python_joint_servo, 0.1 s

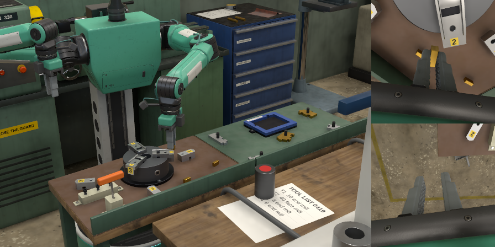R joints 131 67 -108 106 -70 104 -66, 503 -404 315, 0 0 -100, 97 25 0, 23. L joints 97 -4 -102 47 -75 86 -86, 722 -73 131, -1 0 -100, -70 72 0, 9. Torso joints 638. Camera 2175 -732 937, -82 40 -42, 45 89 -3
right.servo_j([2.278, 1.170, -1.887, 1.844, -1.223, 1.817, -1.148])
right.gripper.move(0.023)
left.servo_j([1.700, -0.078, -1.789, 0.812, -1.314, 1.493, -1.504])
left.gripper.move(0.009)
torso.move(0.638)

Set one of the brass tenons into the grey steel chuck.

right.servo_j([2.278, 1.170, -1.887, 1.845, -1.223, 1.817, -1.147])
left.servo_j([1.705, -0.200, -1.812, 0.753, -1.278, 1.486, -1.525])
left.gripper.move(0.000)
